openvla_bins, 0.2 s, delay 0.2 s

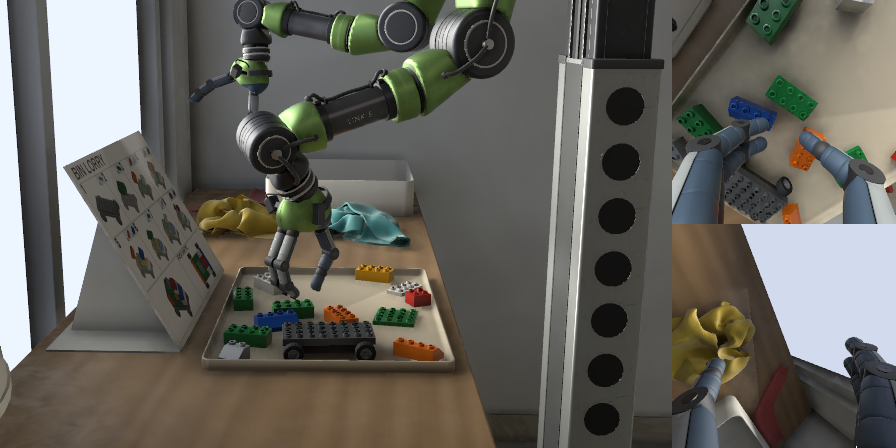R -254 -238 1986, -59 78 23, -77 -62 14, 126, tips 0 -75 146, 12 74 147, -12 74 147. L -50 93 1371, -3 98 22, 77 -12 63, 33, tips 0 25 144, 12 -25 146, -12 -25 146. Base. Camera 453, 1 -98 -22

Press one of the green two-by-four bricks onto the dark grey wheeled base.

128 128 128 128 128 128 255 128 128 128 128 128 128 128 128 128 127 128 129 128 134 129 90 128 128 128 128 127 128 128 128 128 128 128 128
